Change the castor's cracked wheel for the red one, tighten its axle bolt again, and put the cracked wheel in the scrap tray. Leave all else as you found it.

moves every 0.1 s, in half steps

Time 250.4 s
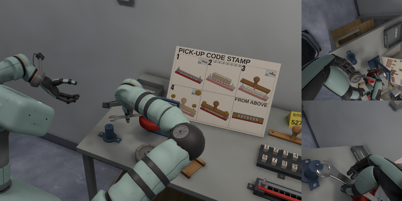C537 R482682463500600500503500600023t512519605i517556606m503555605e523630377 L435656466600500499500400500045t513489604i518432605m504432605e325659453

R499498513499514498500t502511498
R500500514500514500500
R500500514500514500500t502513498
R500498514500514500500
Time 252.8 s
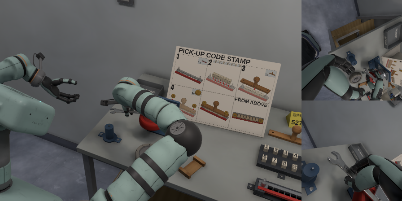C537 R483682465502600500506500600005t517538601i517556606m503555605e521629379 L435656467600500500500400500045t513489604i518432605m504432605e325659453

R508486490501488487500t499497501
R510484493503494483500t498494502
R510486493503496483500t498492502
R507492496502498489500t497492502
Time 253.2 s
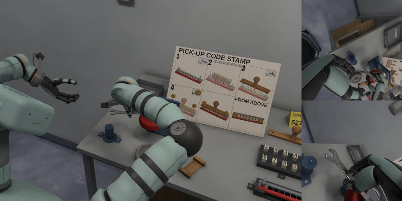C537 R485680463513599502501497600012t515531603i517556606m503555605e522628378 L435656467600500499500400500045t513489604i518432605m504432605e325659453

Rt497492501
Rt498494501
Rt498495501
Rt499502500i500496499m501498500
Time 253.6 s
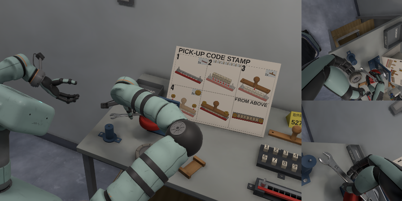C537 R485680464514599502501497600019t512524605i517556606m503555605e521628378 L435656467600500499500400500045t513489604i518432605m504432605e325659453

R499496498503502501500t500505500i500494500m501496500
Rt501506500m500496500
R499498498503502501500t500501500i500495500m500496500
Ri500494500m500496501
